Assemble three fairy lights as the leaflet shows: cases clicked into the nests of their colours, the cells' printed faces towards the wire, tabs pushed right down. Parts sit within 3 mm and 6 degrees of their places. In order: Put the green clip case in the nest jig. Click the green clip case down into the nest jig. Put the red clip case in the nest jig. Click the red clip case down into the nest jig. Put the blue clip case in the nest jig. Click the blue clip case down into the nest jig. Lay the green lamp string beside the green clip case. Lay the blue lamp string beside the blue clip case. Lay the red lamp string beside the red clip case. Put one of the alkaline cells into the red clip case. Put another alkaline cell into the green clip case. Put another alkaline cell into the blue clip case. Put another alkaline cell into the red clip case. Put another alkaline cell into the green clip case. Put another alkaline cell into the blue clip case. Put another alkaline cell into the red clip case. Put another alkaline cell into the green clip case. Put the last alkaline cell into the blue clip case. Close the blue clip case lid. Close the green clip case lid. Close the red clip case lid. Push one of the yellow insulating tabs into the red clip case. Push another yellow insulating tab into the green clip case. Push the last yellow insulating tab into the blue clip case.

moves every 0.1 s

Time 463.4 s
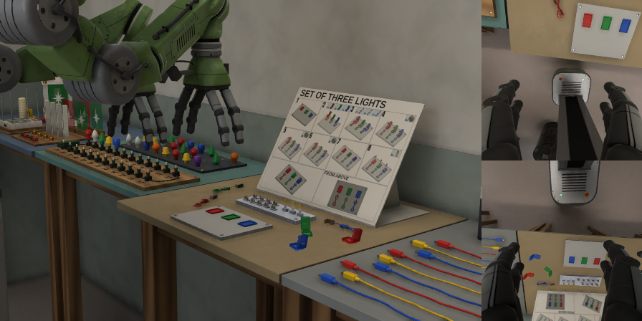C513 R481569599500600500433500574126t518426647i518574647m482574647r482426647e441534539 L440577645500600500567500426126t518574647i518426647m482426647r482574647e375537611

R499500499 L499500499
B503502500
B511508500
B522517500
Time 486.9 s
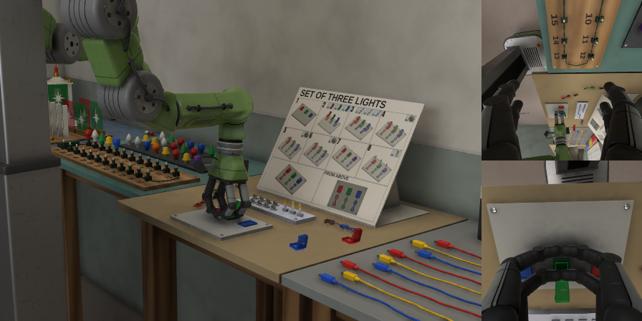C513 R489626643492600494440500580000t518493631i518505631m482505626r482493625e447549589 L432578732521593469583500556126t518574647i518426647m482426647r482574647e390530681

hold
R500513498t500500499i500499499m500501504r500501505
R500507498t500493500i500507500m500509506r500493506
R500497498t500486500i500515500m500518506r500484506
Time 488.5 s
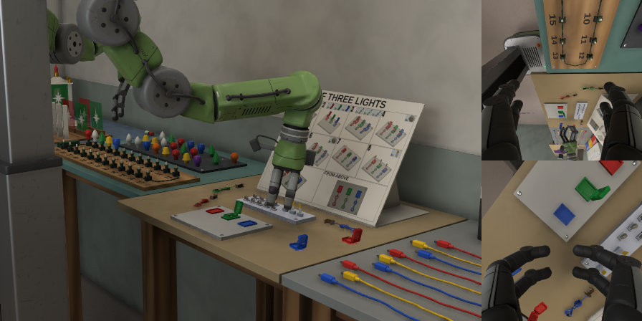C513 R522614627482598504523500597031t518477631i518523630m482523631r482476630e461548597 L433578732521593469583501556126t518574647i518426647m482426647r482574647e390530681

R553499474500541501500
R550500475500538501500
R545500477500534500500
R537500481501529500500
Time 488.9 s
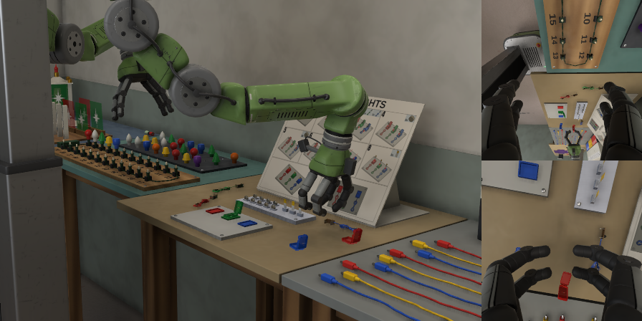C513 R543614617485598514571501571030t518477631i518523630m482523631r482477630e476547597 L433578732520593469583501556126t518574647i518426647m482426647r482574647e390530681

R529502486501523499500
R519505490500516499500
R509508495500508499500
R503507498500503499500
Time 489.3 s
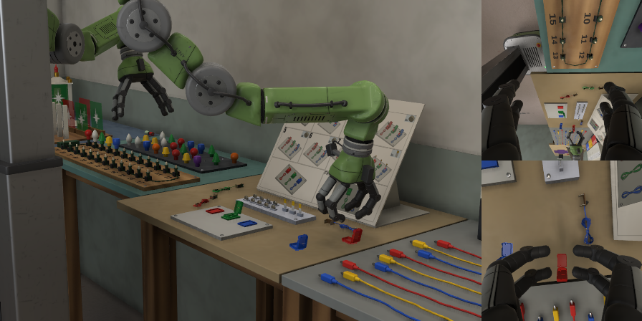C513 R552616612489598518586500551030t518477631i518523630m482523631r482477630e483546596 L433578732520593469583501556126t518574647i518426647m482426647r482574647e390530681

R500504500
hold
hold
hold
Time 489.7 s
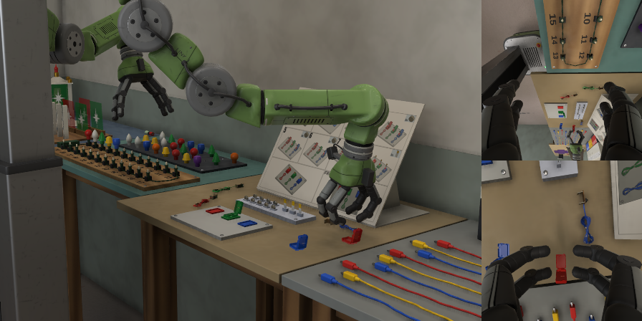C513 R553618613490598518586500551030t518477631i518523630m482523631r482477630e483546596 L433578732520593469583501556126t518574647i518426647m482426647r482574647e390530681

hold
R498504499
R498510498
R498516498
R498519499500499500500
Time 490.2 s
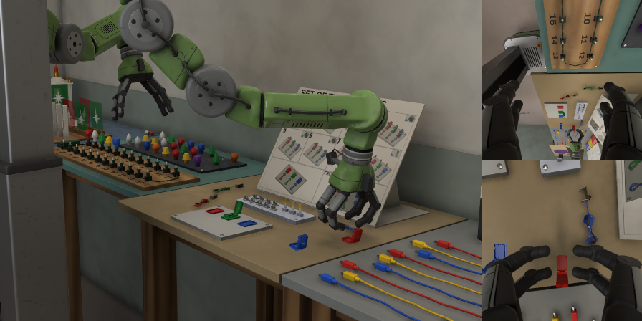C513 R552621612489598518586500551030t518477631i518523630m482523631r482477630e483547596 L433578732520593469583501556126t518574647i518426647m482426647r482574647e390530681

R499516499
R499511499
R499505499
hold
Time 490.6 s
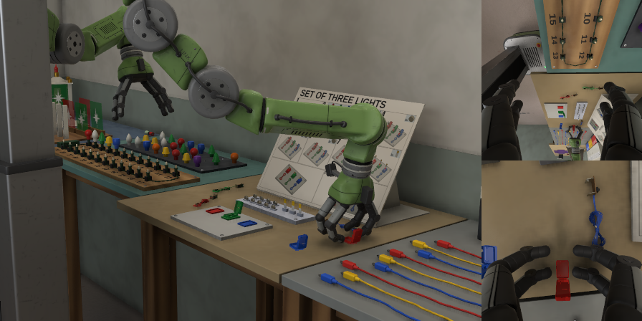C513 R552627612489598518586500551030t518477631i518523630m482523631r482477630e484547596 L433578732520593469583501556126t518574647i518426647m482426647r482574647e390530681

hold
R499500500
hold
Rt500502500i500497500m500497500r500503500
Rt500505500i500495500m500495500r500505500
Rm500495500
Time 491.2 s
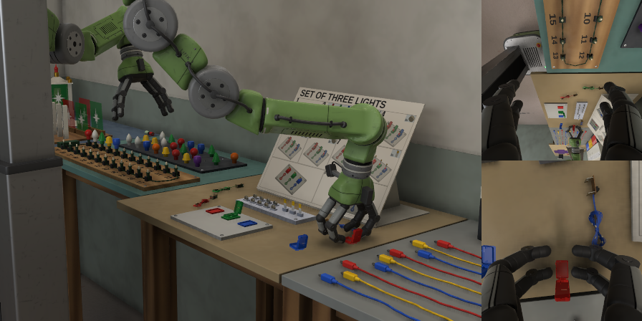C513 R552627612489598518586500551026t518479631i518521630m482521631r482479630e484547596 L433578732520593469583501556126t518574647i518426647m482426647r482574647e390530681

Ri500495500m500495500r500505500
Rt500503499i500495500m500495500r500505500
Ri500495500m500495500r500505500
Rt500503500i500495500m500495500r500505500
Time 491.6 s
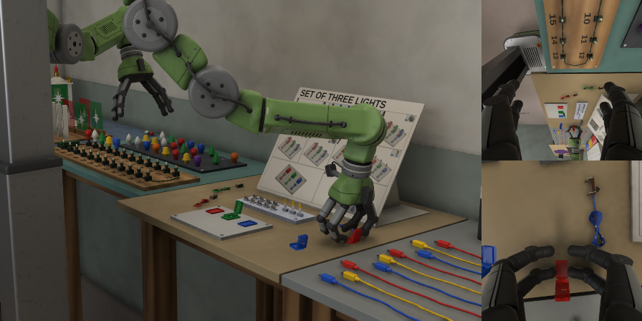C513 R552627612489598518586500551016t518484630i518515630m482516631r482484631e484547596 L433578732520593469583501556126t518574647i518426647m482426647r482574647e390530681

Rt500503500i500495500m500500499r500499500
Rt500504500i500495500m500500499
Rt500504500i500495500r500500499
Rt500504500i500495500
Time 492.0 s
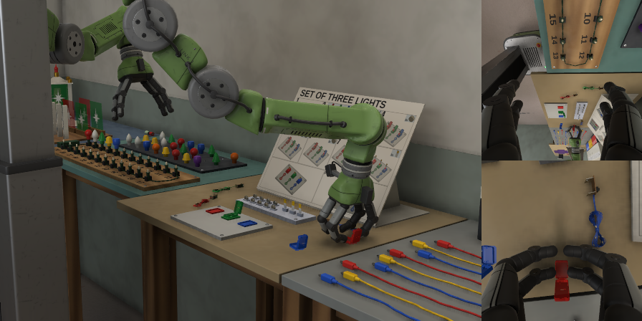C513 R552627612489598518586500551006t518488630i518509631m482516631r482483631e484547596 L433578732520593469583501556126t518574647i518426647m482426647r482574647e390530681

Rt500504500i500495500
Rt500503500i500496500
Rt500503500
Rt500503500
Rt500504500
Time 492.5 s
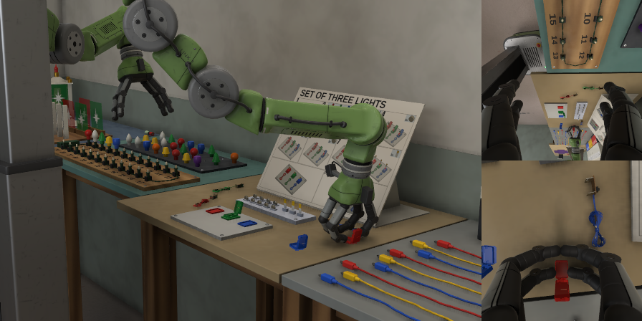C513 R552627612489598518586500551000t518493631i518506631m482516631r482483630e484547596 L433578732520593469583501556126t518574647i518426647m482426647r482574647e390530681

Rt500500499i500498498m500498499r500502499
Rt500500498i500496497m500497498r500503498
Rr500503499
Rt500502499i500495498m500497499r500503499
R499498500
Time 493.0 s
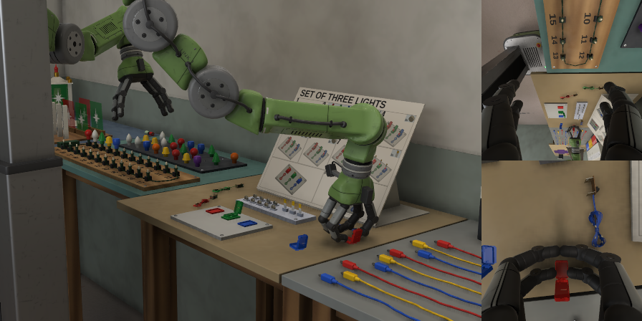C513 R552627612489598518586500551000t518492630i518504630m482515630r482484630e484547596 L433578732520593469583501556126t518574647i518426647m482426647r482574647e390530681

R499493500
R499487500
R499478500
R496473501500498500500
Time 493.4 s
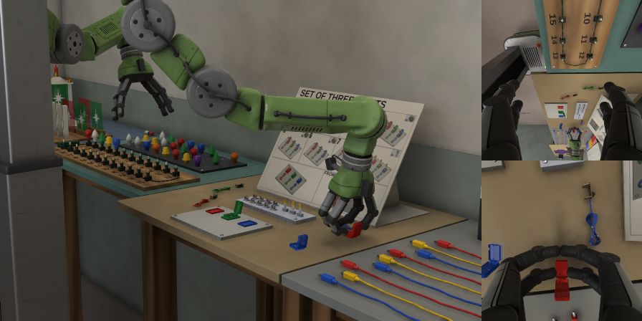C513 R552622612489598518586500551000t518492631i518504631m482515630r482484630e483547596 L433578732520593469583501556126t518574647i518426647m482426647r482574647e390530681

R489474506500493500500
R479482512500487500500
R470490517500480501500t500501499i500497498e481498505 Le500501501
R463496521500476501500
